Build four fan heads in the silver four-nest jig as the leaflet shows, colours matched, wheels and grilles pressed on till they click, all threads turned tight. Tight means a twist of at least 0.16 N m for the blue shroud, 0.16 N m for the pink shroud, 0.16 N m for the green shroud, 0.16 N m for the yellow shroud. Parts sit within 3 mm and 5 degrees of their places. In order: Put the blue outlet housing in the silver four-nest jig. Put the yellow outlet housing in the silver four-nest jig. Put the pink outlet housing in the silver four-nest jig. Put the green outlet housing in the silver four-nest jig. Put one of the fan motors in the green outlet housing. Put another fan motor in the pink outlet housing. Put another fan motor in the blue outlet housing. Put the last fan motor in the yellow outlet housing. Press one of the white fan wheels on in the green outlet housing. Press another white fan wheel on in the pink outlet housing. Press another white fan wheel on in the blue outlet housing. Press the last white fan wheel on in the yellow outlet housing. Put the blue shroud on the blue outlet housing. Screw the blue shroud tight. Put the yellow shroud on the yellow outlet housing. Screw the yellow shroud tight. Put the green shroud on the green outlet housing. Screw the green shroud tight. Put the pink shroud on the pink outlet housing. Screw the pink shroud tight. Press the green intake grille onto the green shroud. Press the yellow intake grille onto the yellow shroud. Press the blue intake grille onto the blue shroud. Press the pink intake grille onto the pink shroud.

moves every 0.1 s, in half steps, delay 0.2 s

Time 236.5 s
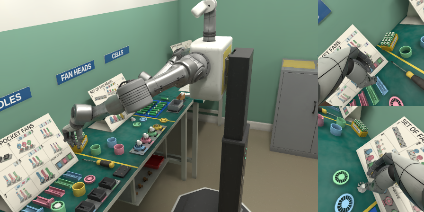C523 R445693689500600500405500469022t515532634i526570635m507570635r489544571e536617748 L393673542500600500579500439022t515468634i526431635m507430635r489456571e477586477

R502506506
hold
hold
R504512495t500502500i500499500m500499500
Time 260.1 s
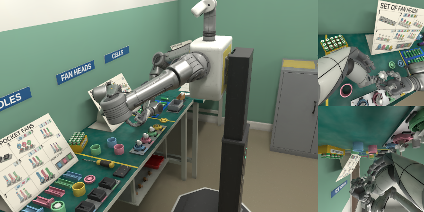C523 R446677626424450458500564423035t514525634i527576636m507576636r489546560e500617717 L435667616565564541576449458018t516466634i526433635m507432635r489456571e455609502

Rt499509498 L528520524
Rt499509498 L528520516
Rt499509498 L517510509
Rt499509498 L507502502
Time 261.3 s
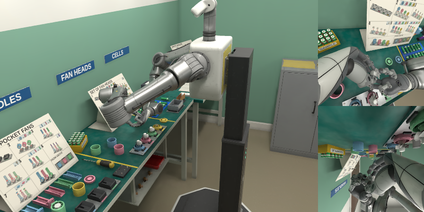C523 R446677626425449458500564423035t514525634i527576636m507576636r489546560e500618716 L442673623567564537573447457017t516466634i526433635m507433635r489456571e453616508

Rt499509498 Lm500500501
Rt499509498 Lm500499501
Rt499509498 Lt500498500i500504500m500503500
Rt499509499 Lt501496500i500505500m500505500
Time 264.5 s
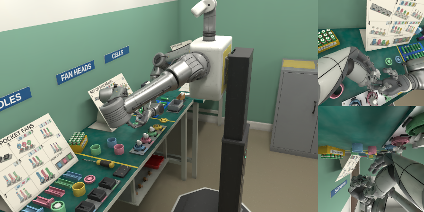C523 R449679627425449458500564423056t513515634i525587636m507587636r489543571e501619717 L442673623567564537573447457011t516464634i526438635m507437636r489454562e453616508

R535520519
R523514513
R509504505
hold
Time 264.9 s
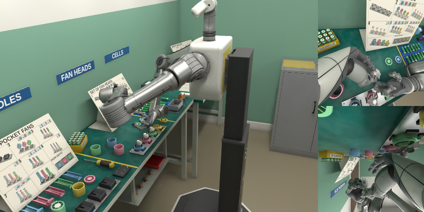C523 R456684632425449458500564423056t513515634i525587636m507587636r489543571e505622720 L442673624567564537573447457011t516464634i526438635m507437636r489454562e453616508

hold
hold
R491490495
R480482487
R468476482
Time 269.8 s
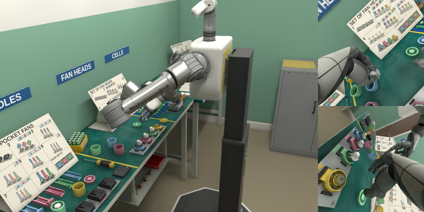C523 R471693655451585520444486419056t513515634i525587636m507587636r489543571e532621744 L438676620500600500580500440011t516464634i526437636m506436636r489454562e451621516

R515476605493528488500e559438548 Lt499494498
R515478612492530486500e565434546 Lt499494498
R515480615492530486500 Lt499495498
R513480616492530486500 Lt499495498
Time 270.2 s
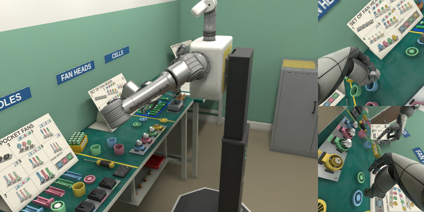C523 R474688674461589523429488430056t513515634i525587636m507587636r489543571e542612752 L438676620500600500580500440010t516463634i526437636m506436636r489454562e451621516

R515480615490532487500 Lt499495499
R515480615489532489500e567436522 Lt499494499
R515482615490530490500 Lt499494499
R513480616490530490500 Lt498494498i499502499
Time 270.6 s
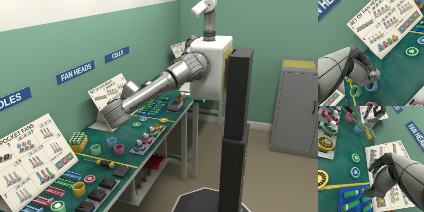C523 R477684700477594523414491450056t513515634i525587636m507587636r489543571e559599760 L438676620500600500580500440011t516464634i526437636m506436636r489454562e451621516

R515480615487532490500 Lt498495498
R516478616488532491500 Lt498495498
R516478616487530493500 Lt498494498
R516478616487530493500e530452497 Lt498494498i500502499
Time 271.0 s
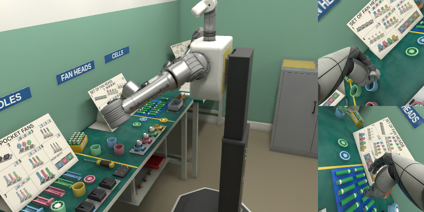C523 R482680729490598517403495475056t513515634i525587636m507587636r489543571e576584762 L438676620500600500580500440011t516464634i525437636m506437636r489454562e451621516

R515478615485530494500e519458495 Lt498494498
R517478613486530495500e516464495 Lt498495498
R517480611486530495500e509466495 Lt498495499
R517482603488528497500e499466496 Lt498495499r500500501
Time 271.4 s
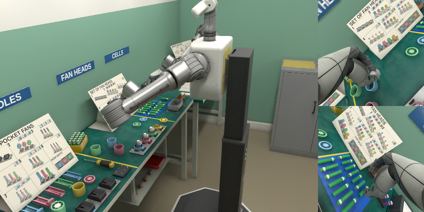C523 R485676751497600508400497495056t513515634i525587636m507587636r489543571e581576762 L438676621500600500580500440010t516464634i526437635m506436636r489454562e451621516

R513486583493520498500e490476497 Lt498494499
R510492558497510500500e489486499 Lt498494498
R505496529 Lt498494498
Lt498494498
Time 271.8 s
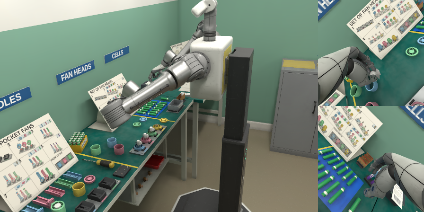C523 R488673771500600500401500512056t513515634i525587636m507587636r489543571e582569761 L438676621500600500580500440010t516464634i526437635m506437636r489454563e451621516

Lt498495499
Lt498495499
Lt498494499
Lt498494498
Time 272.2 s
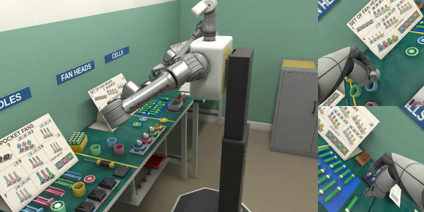C523 R488673774499600500401499513056t513515634i525587636m507587636r489543571e582568760 L439676621500600500580500440011t516464634i526437635m506437636r489454563e451621516

R501498494 Lt498494498
R501498492 Lt498494498
Lt498494498r500500499
Lt498494498
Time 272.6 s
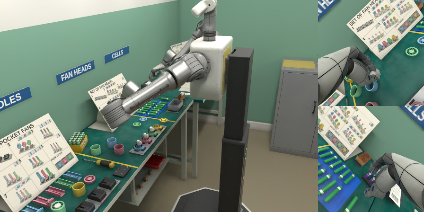C523 R488673774499600500401499513056t513515634i525587636m507587636r489543571e582568760 L439676621500600500580500440010t516463634i526437635m506436636r489454563e451621516

Lt498494498
Lt498494498
L506496501t497494498
R500498497 L515488506t497494498
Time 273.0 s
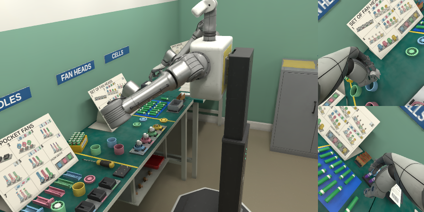C523 R488673773499600500401499513056t513515634i525587636m507587636r489543571e582568760 L439676621500600500580500440010t516463634i526437635m506436636r489454562e451621516

L535490519t497494498
L565508538t497493498
L586528553t497493498i499503499r500500499e500562576
L598534561t497492498m500504498e507570591
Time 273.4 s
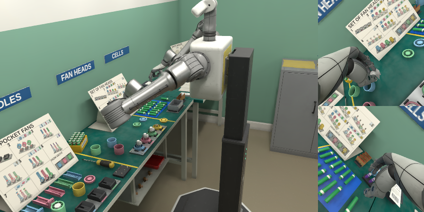C523 R488673773499600500401499513056t513515634i525587636m507587636r489543571e582568760 L444675624500600500580500440010t516463634i526437635m506436636r489454562e450623518

L602536563t497492498r500499499e517576598
L603534562500498500500t497492497r500499499e525574602
L600532562t497492497e531568602
L598532561t497492498e538560599
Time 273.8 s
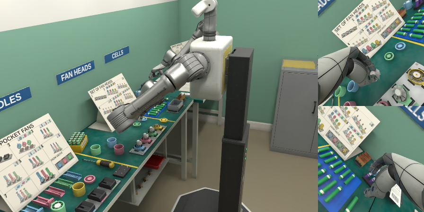C523 R488673773499600500401499513056t513515634i525587636m507587636r489543571e582568760 L465683638500600500580500440010t516463634i525437635m506437635r489454561e452638537

L587532551t497492498e542552584
L566530537500500500500t497492498e534538560
L540526522t497492498e522522536
L516512508t497492497
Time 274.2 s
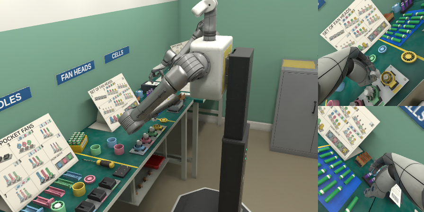C523 R488673773499600500401499513056t513515634i525587636m507587636r489543571e582568760 L485690650500600500580500441010t516463634i525437635m506437635r489453561e460652557

L504502499t497492497
Lt497492497
Lt497492498
Lt497492498
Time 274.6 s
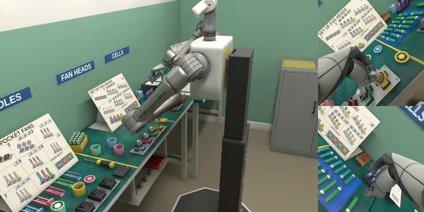C523 R488673773499600500401499513056t513515634i525587636m507587636r489543571e582568760 L488693652500600500581500441010t516463634i525437635m506437635r489453561e464655562

Lt497492498
L499500496t497492498
Lt497492498
Lt497492497
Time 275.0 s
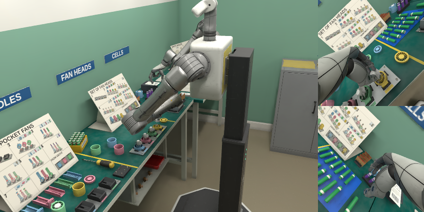C523 R488673773499600500401499513056t513515634i525587636m507587636r489543571e582568760 L488693652500600500580500441010t516463634i525437635m506437635r489453561e463655562

Lt497492497
Lt497492497
Lt497492498
L500506497500500497500t497493498
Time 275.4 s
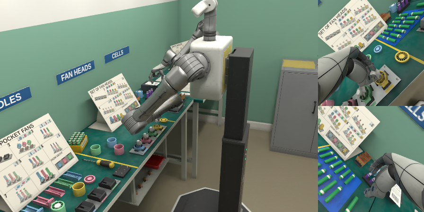C523 R488673773499600500401499513056t513515634i525587636m507587636r489543571e582568760 L488693652500600500580500441010t516463634i525437635m506437635r489453561e463655561

L500514500501500494500t497492498
L498516501t497492498
L500514500500500497500t497492498
L500512497t497492497
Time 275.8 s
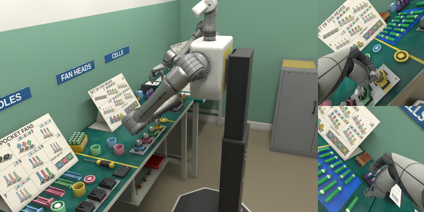C523 R488673773499600500401499513056t513515634i525587636m507587636r489543571e582568760 L488695653503600500580498441010t516463634i525437635m506437635r489453561e464655561

L500510497t497492497
L500508497t497492497
L500510497t497492498
L502512496t497492498
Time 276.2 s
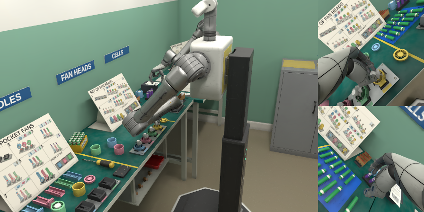C523 R488673773499600500401499513056t513515634i525587636m507587636r489543571e582568760 L488698653503600500580497441010t516463634i525437635m506437635r489453561e465656560

L502514496t497492498
L502518496t497492498m501502500
L502520496t497492498i500502500
Lt501492498i499504499m500503499
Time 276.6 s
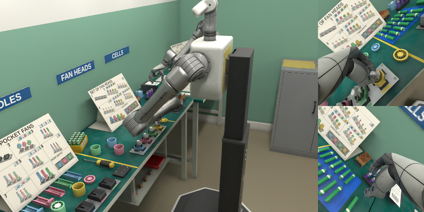C523 R488673773499600500401499513056t513515634i525587636m507587636r489543571e582568760 L488699653503600501580498441010t516464634i525438635m506437634r489453561e465656559

L501520494
hold
hold
L501512494t500495499i500502500m500502500e498498504
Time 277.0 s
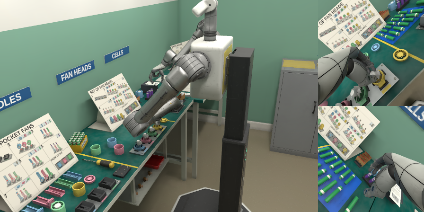C523 R488673773499600500401499513056t513515634i525587636m507587636r489543571e582569761 L488699653503600501580498441010t516464634i525439635m507438634r489453561e465656559

L501506494t500499500i500501500m500501500
L501502494t500501500i500499500m500499500
L504500495
L504498495t500501500i500498500m500499500
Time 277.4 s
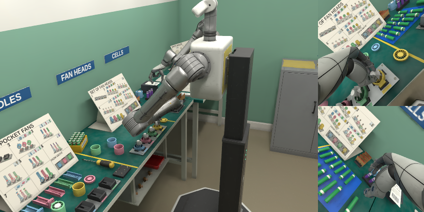C523 R488673773499600500401499513056t513515634i525587636m507587636r489543571e582569760 L488698653503600500580498441011t516465634i525439635m507437634r489453561e464656560

Li500498500m500499500
Lt499504500i500495500m500496500
L500496497t499507500i500488500m500490500r500502504
L499478496t498510500i500483500m500486500r500503507
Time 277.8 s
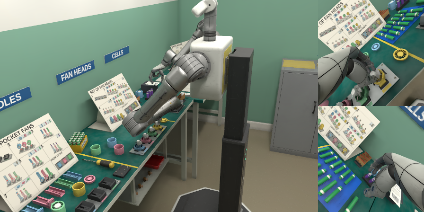C523 R488673773499600500401499513056t513515634i525587636m507587636r489543571e582568760 L488698653503600500580497441016t516467634i525436635m507435635r489453561e465656559

L491460492500498500500t498511500i500486501m500487501r500503507
L464456472500494503500t498511500i500490501m500489501r500501506e474474480
L435464452500492503500t498511499i500492500m500490500e465464448
L416476436500492500500t499508500i500493500m500492500r500500502e466458420
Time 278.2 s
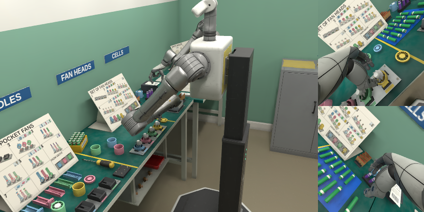C523 R488673773499600500401499513056t513515634i525587636m507587636r489543571e582568760 L484692650503600500582498442045t514480634i525418636m507419635r489457569e462653558

L405486426500490500500t499505500r500500501e472454408
L401492424501490502500e481452403
L403494426500490503500e485450408
L404496428500490503500e490448415
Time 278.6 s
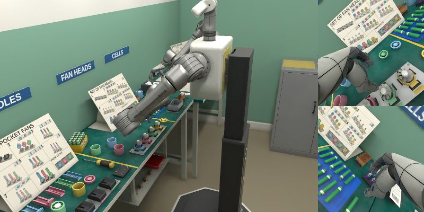C523 R488673773499600500401499513056t513515634i525587636m507587636r489543571e582568760 L467688637503600500585498448061t512488634i526411636m507411635r489457571e457646543

L402500429500488503500e497450417
L401502427501488502500e503450425
L401504424501490502500e505450431
L405508426500490503500e508458441
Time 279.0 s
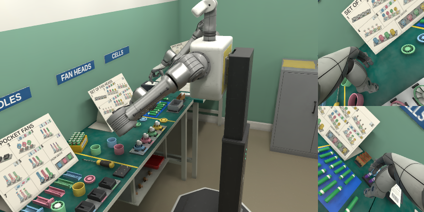C523 R488673773499600500401499513056t513515634i525587636m507587636r489543571e582568760 L445688622501600500589499454061t512488634i525411636m507411635r489457571e454635524

L413514433500490503500e509468455
L434522450
L460528468501496502500
L482518483
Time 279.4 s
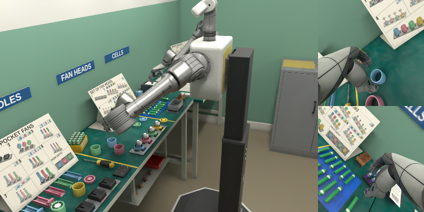C523 R488673773499600500401499513056t513515634i525587636m507587636r489543571e582568760 L425691607500600500592499461061t512488634i525411636m507411635r489457571e456625510

hold
hold
L502500499
L502502499
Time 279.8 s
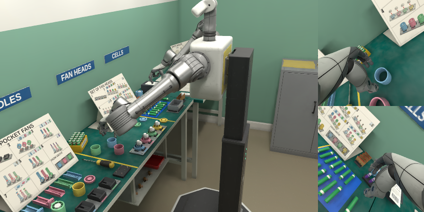C523 R488673773499600500401499513056t513515634i525587636m507587636r489543571e582568760 L421694605500600500592500462061t512488634i525411636m507411635r489457571e457625508

L504512505
L506526511
L505536514
L507542512
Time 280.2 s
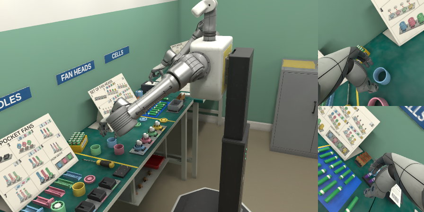C523 R488673773499600500401499513056t513515634i525587636m507587636r489543571e582568760 L421697606500600500592500462061t512488634i525411636m507411635r489457571e458628509

L505536506
L503528500500500500500e501512512
hold
hold
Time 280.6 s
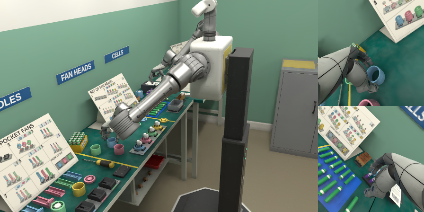C523 R488673773499600500401499513056t513515634i525587636m507587636r489543571e582568760 L422705608500600500592500462061t512488634i525411636m507411635r489457571e459633512

L500500497
hold
L502498499t500497500i500501500m500502500
Lt501494500i500505500m500505500
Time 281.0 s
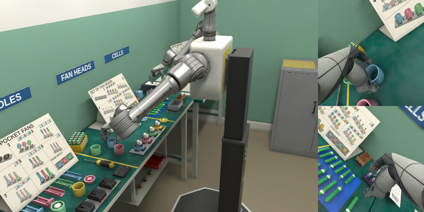C523 R488673773499600500401499513056t513515634i525587636m507587636r489543571e582568760 L422706608500600500592500462061t512488634i525411636m507411635r489457571e459633512

Lt501494500m500505500
Li500505500m500505500
Lt501496500i500505500m500505500
Lt500501500i500506500m501500500
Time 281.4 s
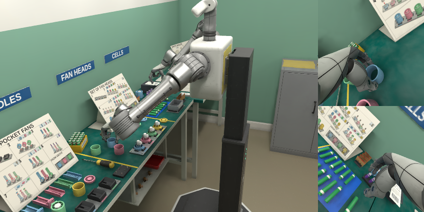C523 R488673773499600500401499513056t513515634i525587636m507587636r489543571e582568760 L422706608500600500592500462052t513483634i525415636m507415635r489457571e459633512

Lt500498500i500501500m500501500
Lt501492499i500502499m500503499r500500499
Lt501485498i499504499m500506498r500500497
Lt501484498i499507499m500507498
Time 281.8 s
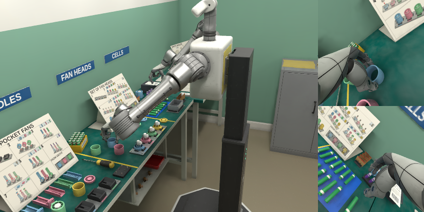C523 R488673773499600500401499513056t513515634i525587636m507587636r489543571e582568760 L422706608500600500592500462050t513483634i526418636m507417636r489457571e459633512

L500496497t501485498i499508499m500508499r500500497
L502478496500498500500t501485498r500500497
L505456496500494500500t501485498r500500497
L521438491500488500500t501485498m500508498r500500497
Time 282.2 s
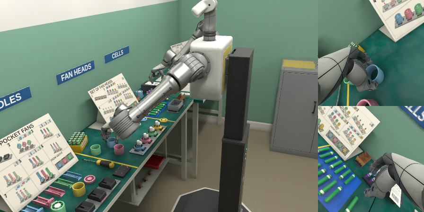C523 R488673773499600500401499513056t513515634i525587636m507587636r489543571e582568760 L422704608500600500593500462048t513482634i526418635m507417636r489457567e459632512

L543430484500480500500t501485498r500499497
L566442474500476500500t501485498r500499497e506496488
L584460468500476500500t501485498e513508487
L593476464497476500500t501485497r500499498e521524491
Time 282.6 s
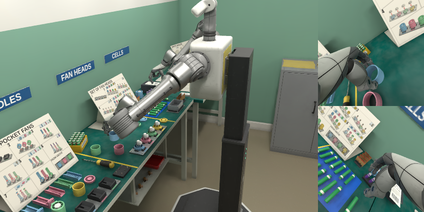C523 R488673773499600500401499513056t513515634i525587636m507587636r489543571e582568760 L428692606500600501596500473047t513481634i526418635m507418636r489456563e459630510

L596484464497476500500t501485497e526536495
L594490465499478498500t501485498r500499499e530542500
L592494465499478498500t501485498r500499499e531546504
L575498473499482498500t501485498e536550505
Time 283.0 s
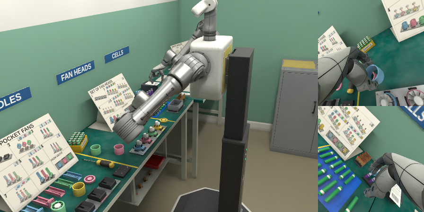C523 R488673773499600500401499513056t513515634i525587636m507587636r489543571e582568760 L451686597499600501600501492047t513481634i526418635m507418636r489455561e465636507

L555502480499488498500t501485498e569576505
L530504487t501485498e564562504
L512504493497498500500t501485498
Lt501485498
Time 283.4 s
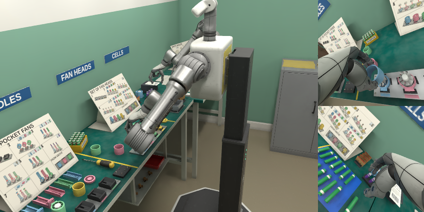C523 R488673773499600500401499513056t513515634i525587636m507587636r489543571e582568760 L462686593500600501600500502047t513481634i526418635m507418636r489454560e474646506

Lt501485498
Lt501485498
Lt501485498
L503504498t501485498
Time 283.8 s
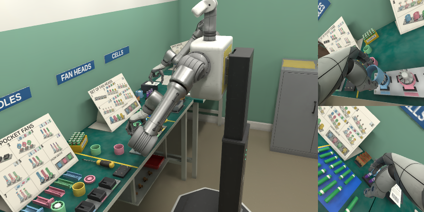C523 R488673773499600500401499513056t513515634i525587636m507587636r489543571e582569761 L463687593500600500600500502047t513481634i526418635m507418636r489454560e478650507

L503514500498500501500t501485498
L501522502t501485498
L502522499t501485497
L502524496t501485497
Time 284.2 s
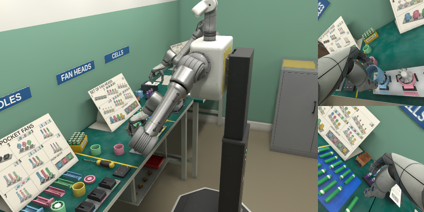C523 R488673773499600500401499513056t513515634i525587636m507587636r489543571e582568760 L463689593500600499600500502047t513481634i526418635m507418636r489454560e478651507

L500526497501500502500t501485498
L500526497t501485498
L503526498t500485498
L502522499t501485498
